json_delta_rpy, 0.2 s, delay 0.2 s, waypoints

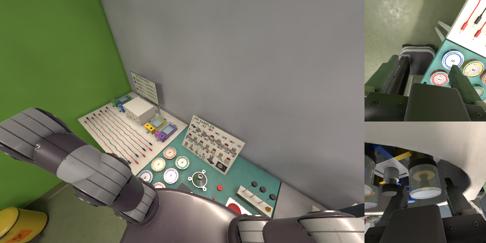R 58 -629 973, -40 -47 -79, 77 -64 0, 68. L 101 484 1067, 0 1 -100, 98 -18 0, 94. Base. Camera 17 20 1728, 66 18 -73, 26 -97 0

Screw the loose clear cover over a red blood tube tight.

{"right": {"position": {"x": -0.9, "y": 0.4, "z": -0.5}, "rotation": {"roll": 0.8, "pitch": -1.1, "yaw": 0.0}}, "left": {"position": {"x": 0.2, "y": 0.8, "z": -0.4}}, "base": {"forward": 0.7, "left": 0.0, "turn_left": 0.0}}
